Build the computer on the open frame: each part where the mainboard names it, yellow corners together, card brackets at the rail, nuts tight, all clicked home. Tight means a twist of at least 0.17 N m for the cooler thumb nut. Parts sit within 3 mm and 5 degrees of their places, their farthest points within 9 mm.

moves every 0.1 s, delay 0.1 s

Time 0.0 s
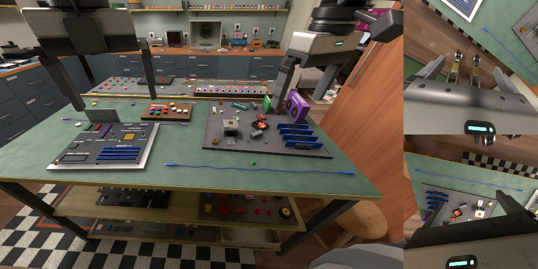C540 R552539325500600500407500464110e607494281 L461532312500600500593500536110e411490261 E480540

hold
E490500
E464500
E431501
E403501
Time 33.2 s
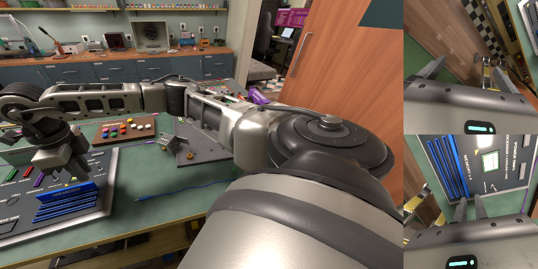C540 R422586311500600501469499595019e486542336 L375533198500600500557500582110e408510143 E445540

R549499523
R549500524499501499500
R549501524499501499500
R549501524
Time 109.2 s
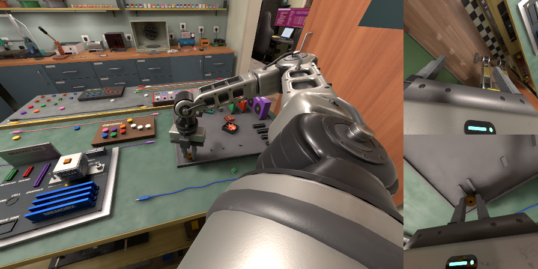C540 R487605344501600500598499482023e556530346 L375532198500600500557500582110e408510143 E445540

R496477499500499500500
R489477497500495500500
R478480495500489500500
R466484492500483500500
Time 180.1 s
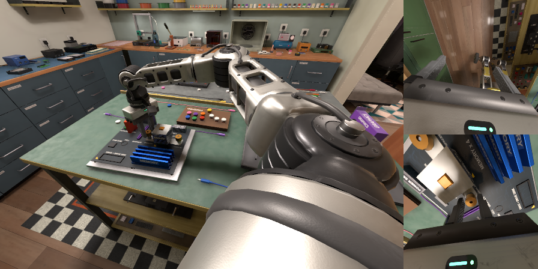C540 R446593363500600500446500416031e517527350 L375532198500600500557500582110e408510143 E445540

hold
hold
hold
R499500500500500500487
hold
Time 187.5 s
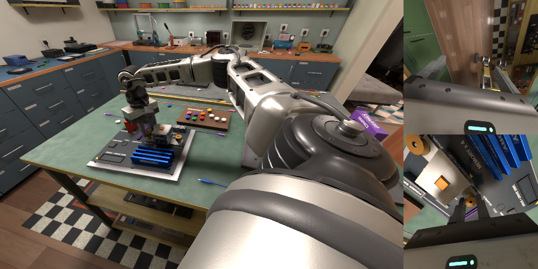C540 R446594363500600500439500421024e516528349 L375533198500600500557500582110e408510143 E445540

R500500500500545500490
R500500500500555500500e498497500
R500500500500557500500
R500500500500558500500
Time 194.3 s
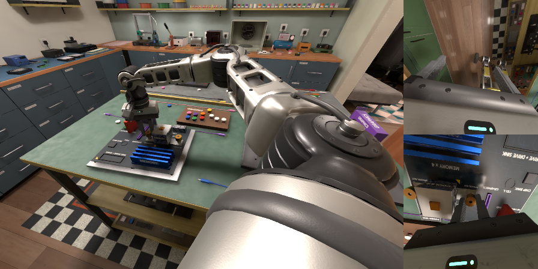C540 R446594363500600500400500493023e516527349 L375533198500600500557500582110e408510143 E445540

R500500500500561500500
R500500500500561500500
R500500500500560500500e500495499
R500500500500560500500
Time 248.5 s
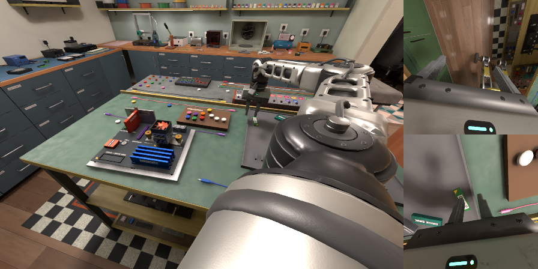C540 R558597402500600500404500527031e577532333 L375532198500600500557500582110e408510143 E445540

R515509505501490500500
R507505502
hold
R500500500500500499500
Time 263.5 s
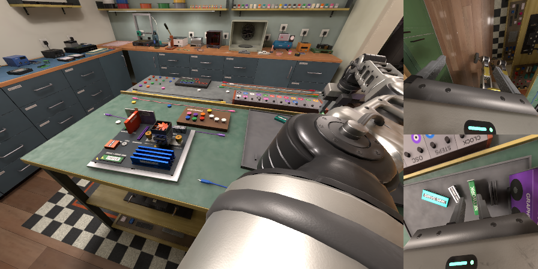C540 R634586393508595529596501472026e592537315 L375533198500600500557500582110e408510143 E445540

hold
hold
hold
R500500500500501500500
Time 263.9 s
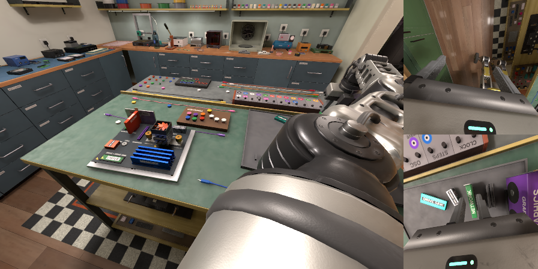C540 R636586393509595529596500471026e591536317 L375533198500600500557500582110e408510143 E445540

hold
R499500499
R498500498
R498504497500501500500
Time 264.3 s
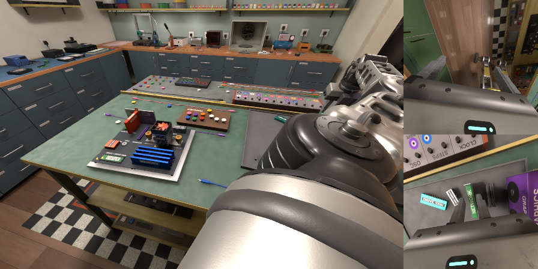C540 R636586393509595529596500470026e591536317 L375533198500600500557500582110e408510143 E445540

R498510499
R499516500
R500518500
R500515500
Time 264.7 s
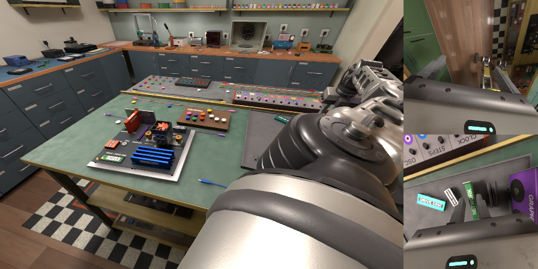C540 R635591393509595529595500470026e592538315 L375533198500600500557500582110e408510143 E445540

R500510500
R500505500
R500502500
hold
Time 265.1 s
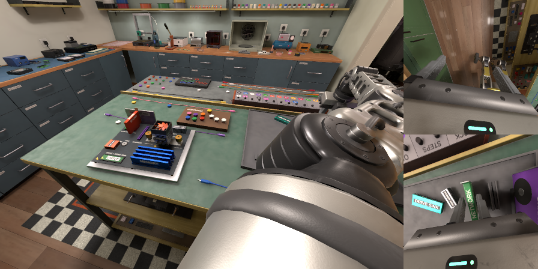C540 R635594393509595529595500470026e592540315 L375533198500600500557500582110e408510143 E445540

hold
hold
hold
R500500499
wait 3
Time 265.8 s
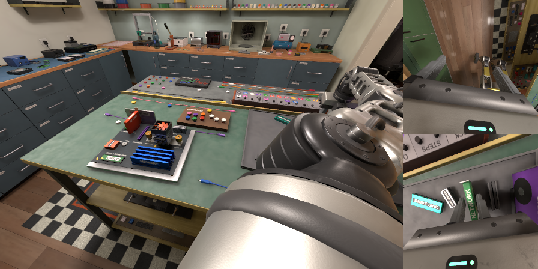C540 R635595392509595529595500470026e592540315 L375533198500600500557500582110e408510143 E445540

R500500500500500500474
hold
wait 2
R500499500
R500490500
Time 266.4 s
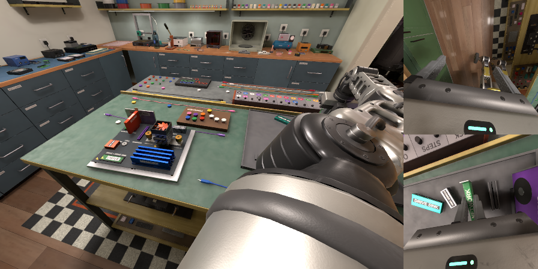C540 R635595392509595529595500470013e592540315 L375533198500600500557500582110e408510143 E445540

R499481500
R494479501e503495495
R488481501
R477485503500501500500
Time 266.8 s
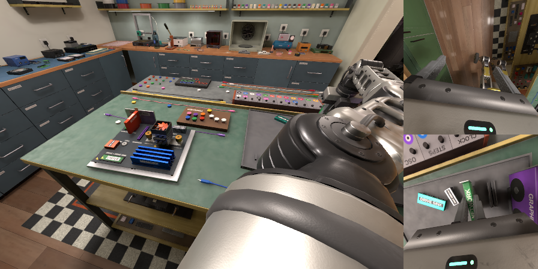C540 R634588392509595529595500470013e593538314 L375533198500600500557500582110e408510143 E445540

R466489503500502500500
R455493504500502500500
R449495505500502500500
R447497506500502500500e501502497
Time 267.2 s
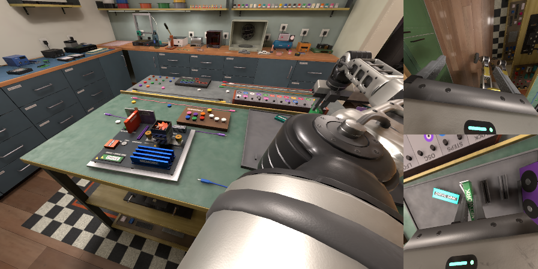C540 R621583394511595529595500467013e596537308 L375533198500600500557500582110e408510143 E445540

R446498506500502501500
R446498506500502501500
R447499505500502501500
R447499505500502500500e494498513
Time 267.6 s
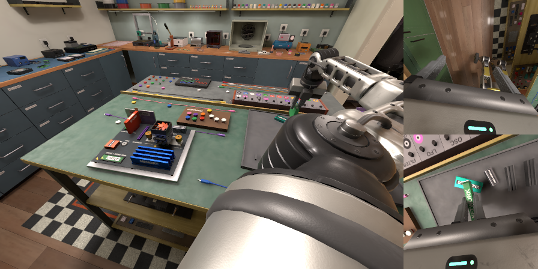C540 R598582396512595529593500464013e596537308 L375533198500600500557500582110e408510143 E445540

R447499505500502500500e492499516
R447499506500502500500e489500520
R448500506500502501500
R453500505500502501500
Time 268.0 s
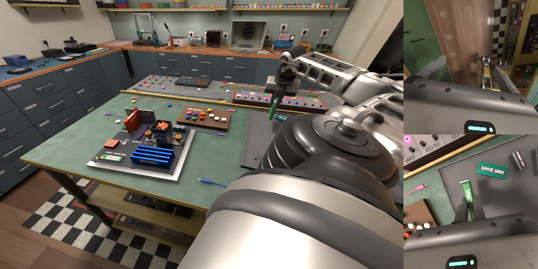C540 R575581398513595529592499461013e593535315 L375533198500600500557500582110e408510143 E445540

R460500504
R471500503500501500500
R482500502
R492500501
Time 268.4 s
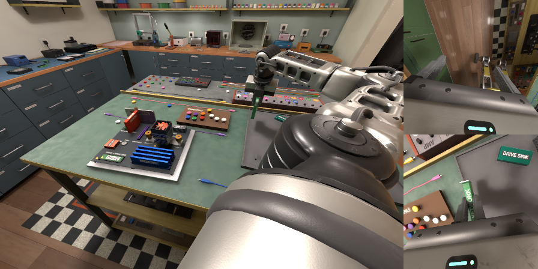C540 R558581400513595529591500459013e588534322 L375533198500600500557500582110e408510143 E445540

hold
hold
B500500501
B500500509
B500500524
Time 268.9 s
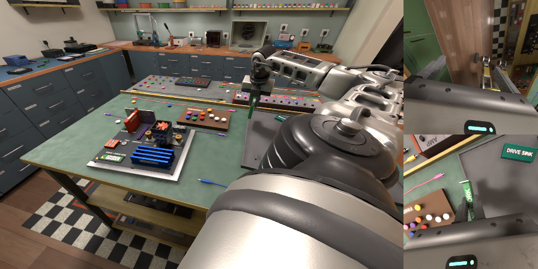C540 R556581400513595529591500459013e587534323 L375533198500600500557500582110e408510143 E445540

R499499500 L500500499 B500500541
R498499500 B500500555
L500500499 B500500564
R499500500 L500500499 B500500567
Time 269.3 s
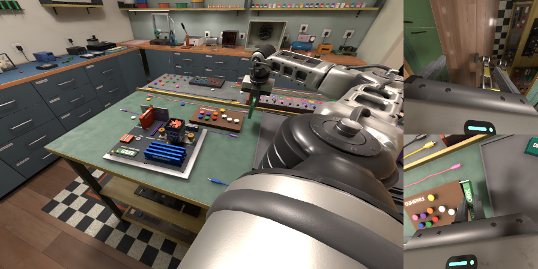C540 R556581400513595529591500459013e587534323 L375533198500600500557500582110e408510143 E445540

B500500565
B500500558
B500500545
R501500500 B500500529
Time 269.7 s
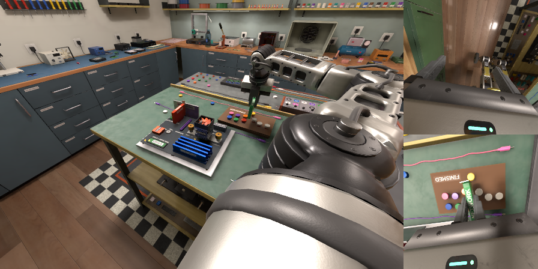C540 R555581400513595529591500459013e587534323 L375533198500600500557500582110e408510143 E445540

R502500500 L500500501 B500500512
R502500499 L500500502
hold
hold
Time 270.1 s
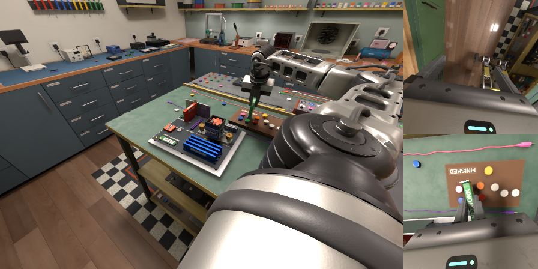C540 R556581400513595529591500459013e587534323 L375533198500600500557500582110e408510143 E445540

hold
R494495500
R487491501
R475488503500501500500
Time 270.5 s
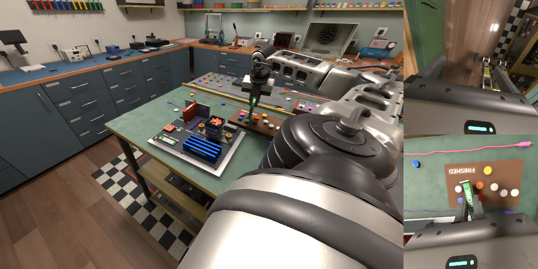C540 R555581400513595529591500459013e587534323 L375533198500600500557500582110e408510143 E445540

R465486504500502500500
R455484505500502500500
R450483505500502500500
R447483505500502500500
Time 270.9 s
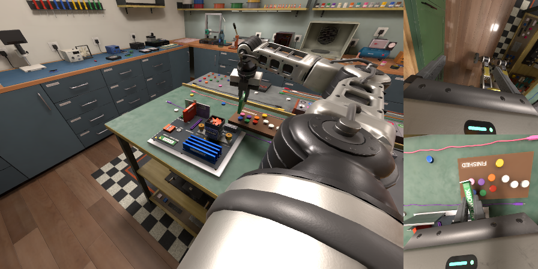C540 R541575401513595528590500457013e580532331 L375533198500600500557500582110e408510143 E445540

R447483505500502500500
R447483505500502500500
R447484505500502500500
R447486506500502500500
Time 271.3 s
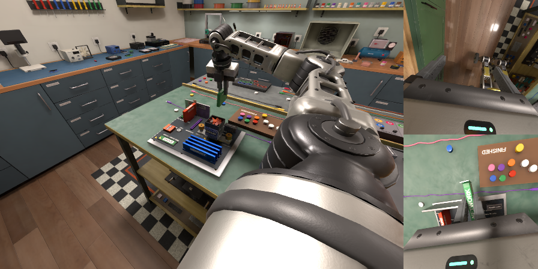C540 R518568403514595528589500455013e564531342 L375533198500600500557500582110e408510143 E445540

R447489506500502500500e454490515
R447494505501502500500
R449498505501502500500
R453508504
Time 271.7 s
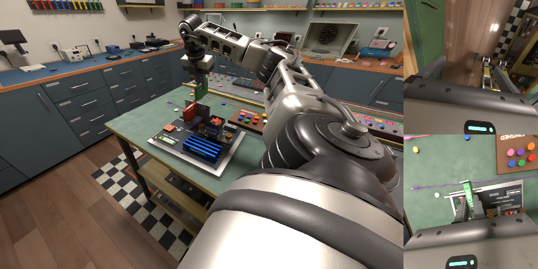C540 R495563405515595527588500452013e544527349 L375533198500600500557500582110e408510143 E445540

R460515504500501501500
R472520503
R483521502500501500500
R492514501
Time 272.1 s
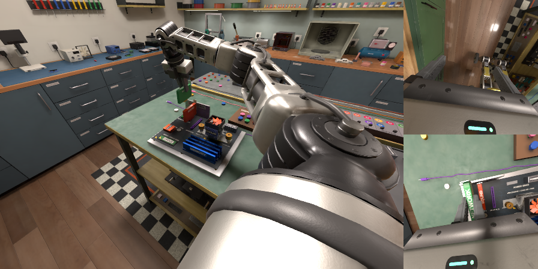C540 R478568407515595527587500450013e528528351 L375533198500600500557500582110e408510143 E445540

hold
hold
hold
hold
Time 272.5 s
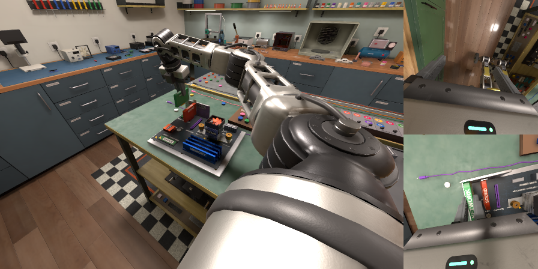C540 R476572407516595527586500449013e526529351 L375533198500600500557500582110e408510143 E445540

R500507500
R499517500
R499531500
R500538500
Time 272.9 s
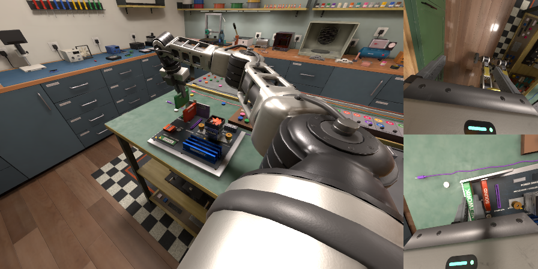C540 R476575407516595527586500449013e526530351 L375533198500600500557500582110e408510143 E445540

R501529500
R500514500
R499507500
R500510500
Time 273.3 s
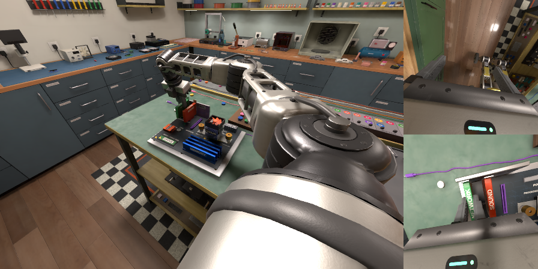C540 R476587407516595527586500449013e526534351 L375533198500600500557500582110e408510143 E445540

R501514500
R501519500
R501523500499500500500
R502527501
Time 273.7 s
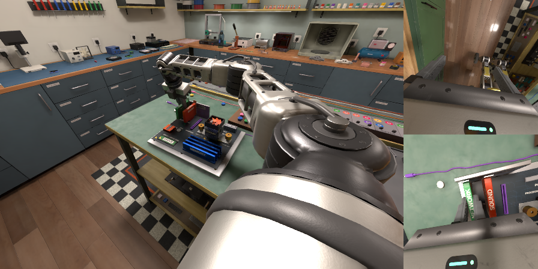C540 R476588408515595528586501449013e526535352 L375533198500600500557500582110e408510144 E445540

R502525501
hold
hold
R500514501
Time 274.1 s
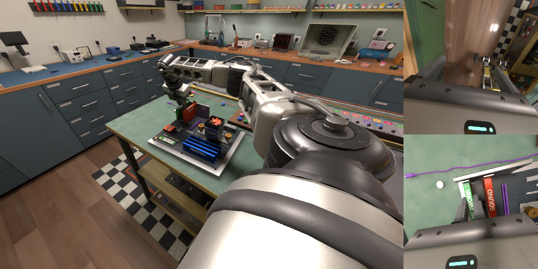C540 R476589408515595529586502449013e526536352 L375533199500600501557500582110e408510144 E445540

R500504501
R500501501
R500500500499500500510
R500500500499500501507
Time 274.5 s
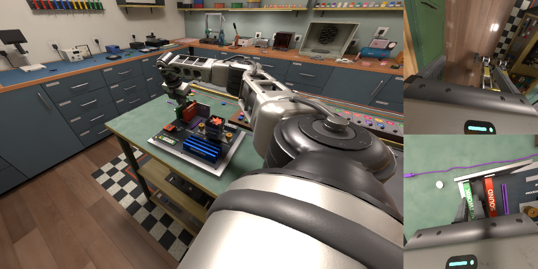C540 R476588407516595528586500449013e526535351 L375532198500600500557500582110e408510143 E445540

hold
hold
R500498500
R500488500
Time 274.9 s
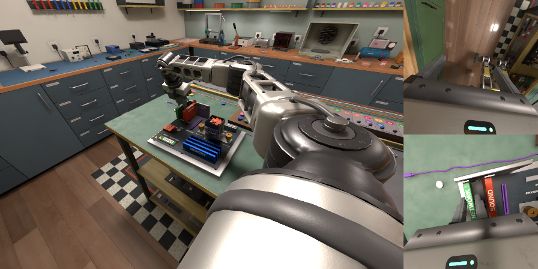C540 R476588407515595527586500449020e526535351 L375532198500600500557500582110e408510143 E445540

R501478500
R505475500
R511478499500499500511
R523484499499497500500
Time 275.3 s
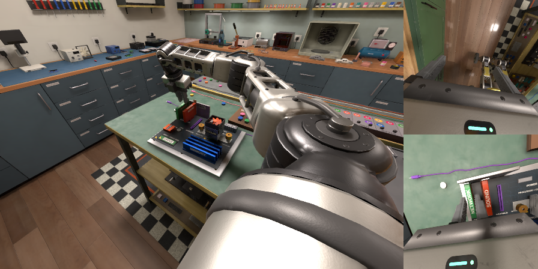C540 R478580407515595527586501449020e527533351 L375532198500600500557500582110e408510143 E445540

R534488499499496500500
R543494499498495501500
R548498498498494501500
R551504497498494501500
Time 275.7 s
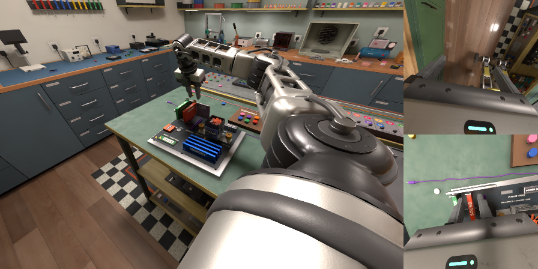C540 R493575407513596526589500455031e541531350 L375533198500600500557500582110e408510143 E445540

R551509497498495501500
R550514498498495500500
R550517498498494500500
R550520498498494501500
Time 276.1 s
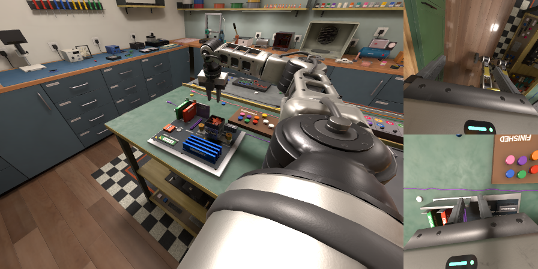C540 R515580406510596525593500463031e560532344 L375532198500600500557500582110e408510143 E445540

R550521498498494501500
R546521498498495500500
R539520498498496500500
R527518499499497500500
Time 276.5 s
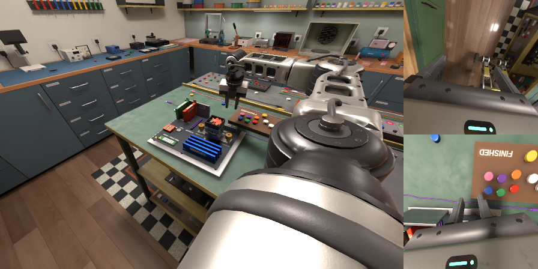C540 R535588405507597522596500471031e573531336 L375532198500600500557500582110e408510143 E445540

R517514499
R508508500500499500500
R502503500
hold
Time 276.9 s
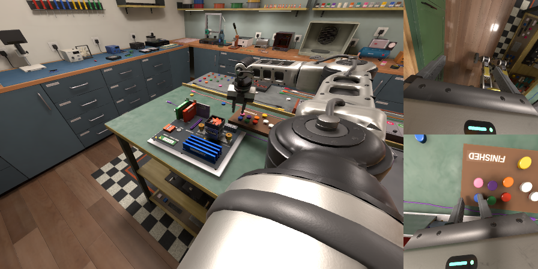C540 R541593405506597522596500473031e577531333 L375532198500600500557500582110e408510143 E445540

hold
B499500500
B490500503
B475500508
B463500512
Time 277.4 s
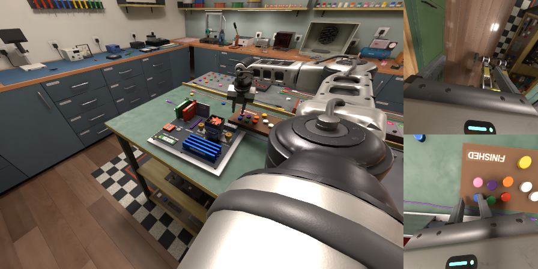C540 R542594405507597522596500473031e577530333 L375533198500600500557500582110e408510144 E445540

B460499513
B468499510
B484500504
B497500493
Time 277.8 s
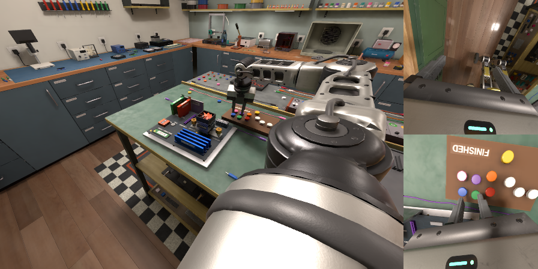C540 R541593405506597522596500473031e576531334 L375532198500600500557500582110e407510144 E445540

B502500477
R501501501 L499500502 B502500460
R503500500 B501500446
R502500499 L501500501 B500500437
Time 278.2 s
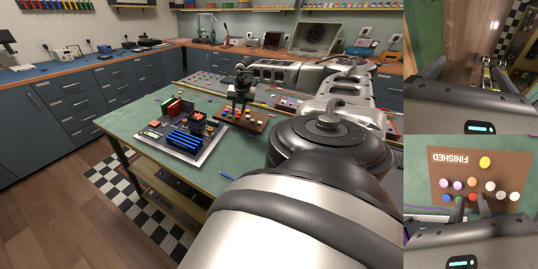C540 R542593405506597522596500473031e575531334 L375532199500600500557500582110e410510141 E445540

B499500432
R501500500 B499500432
B500500438
B500500448
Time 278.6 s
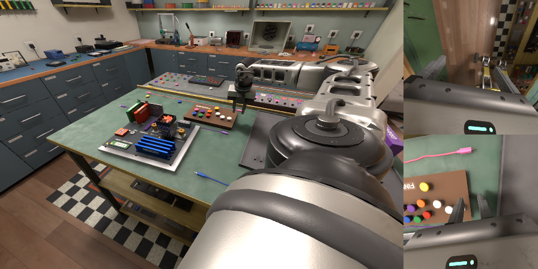C540 R542593405506597522596500473031e575530334 L375532199500600500557500582110e410509141 E445540

B500500461
R499500500 B500500477
L500500499
R497500500 L499500498
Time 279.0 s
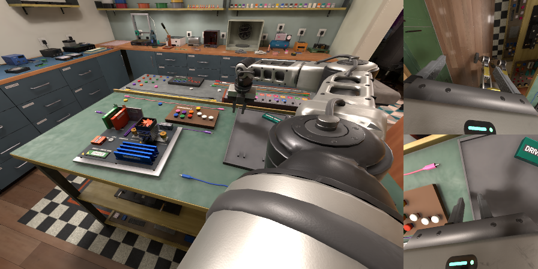C540 R542594405506597522596500473031e577530333 L375532199500600500557500582110e408509143 E445540

hold
hold
hold
R505501500
R512501499500499500500
